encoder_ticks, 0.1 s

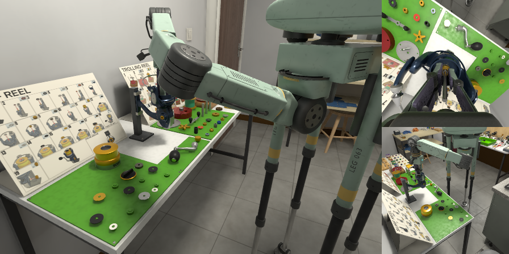R joints 5 109 69 99 68 106 -83, 470 -393 213, 0 -1 -100, 46 89 0, 13. Torso joints 604. Base. Camera 791 367 431, -46 -79 -41, -87 50 1
2100,3284,2837,3179,2818,3252,1100,13,604,0,0,2048

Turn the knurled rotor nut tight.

2099,3278,2839,3180,2820,3253,1422,13,603,0,0,2048
